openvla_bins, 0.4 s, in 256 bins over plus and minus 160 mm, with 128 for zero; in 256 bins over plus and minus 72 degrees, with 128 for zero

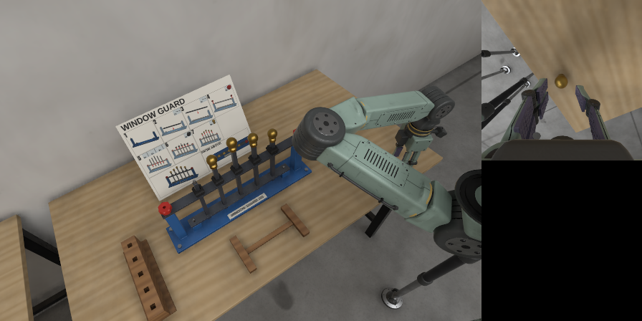R 528 -2 937, 9 60 79, -3 -80 61, 50. Base. Camera 874, -9 -60 -80

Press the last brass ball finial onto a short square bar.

130 145 150 129 128 128 106 128 128 128
